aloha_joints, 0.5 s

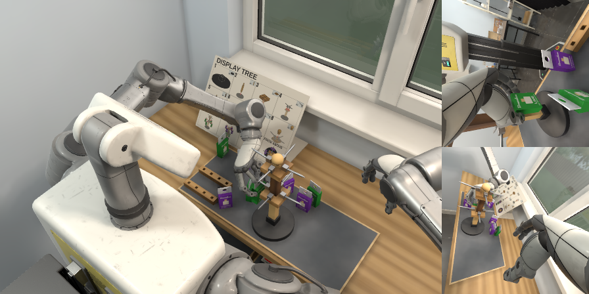R joints 51 77 -47 129 80 -56 13, 568 -244 353, 0 0 -100, 64 77 0, 82, tips 11 2 134, 26 99 135, 7 100 135, -11 43 71. L joints 70 42 -102 69 -33 75 1, 538 90 155, -2 -63 -78, 100 -2 -1, 44, tips 14 -21 134, 26 -81 136, 7 -81 135, -11 -47 60. Torso joints 863. Base. Camera -141 -380 1192, 51 47 -72, 63 -77 -5
[1.220, 0.740, -1.775, 1.202, -0.583, 1.318, 0.016, 0.42, 0.014, -0.021, 0.134, 0.026, -0.081, 0.136, 0.007, -0.081, 0.135, -0.011, -0.047, 0.060, 0.882, 1.351, -0.829, 2.244, 1.393, -0.969, 0.235, 0.79, 0.011, 0.002, 0.134, 0.026, 0.099, 0.135, 0.007, 0.100, 0.135, -0.011, 0.043, 0.071, 0.863, 0.000, 0.000, 0.000]

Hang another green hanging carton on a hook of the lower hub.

[1.251, 0.835, -1.759, 1.285, -0.589, 1.349, 0.034, 0.59, 0.013, -0.013, 0.134, 0.026, -0.090, 0.136, 0.007, -0.090, 0.135, -0.011, -0.044, 0.068, 0.882, 1.351, -0.829, 2.245, 1.393, -0.969, 0.236, 0.79, 0.011, 0.001, 0.134, 0.026, 0.099, 0.135, 0.007, 0.100, 0.135, -0.011, 0.043, 0.071, 0.863, 0.000, 0.000, 0.000]
